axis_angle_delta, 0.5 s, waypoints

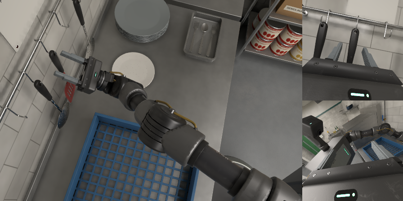R 376 -75 676, -49 86 -17, 87 45 -20, 110. L 764 549 376, 53 66 53, 78 -63 0, 61. Camera 301 551 1116, 28 -23 -93, -51 -86 6

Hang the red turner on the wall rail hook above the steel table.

right position: 0.0 0.0 0.0; rotation: -0.28 0.01 0.96 0.1
left position: -3.8 -6.4 -3.0; rotation: -0.65 0.61 -0.45 7.3
